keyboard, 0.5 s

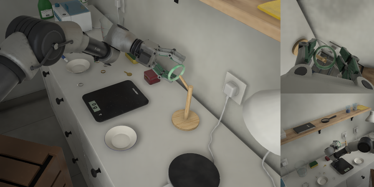R 130 552 789, 86 28 -43, 31 -95 0, 73. Camera 1500, 0 65 76, 100 0 0

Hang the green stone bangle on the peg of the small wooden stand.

> d19 f14 s41 e9 x10
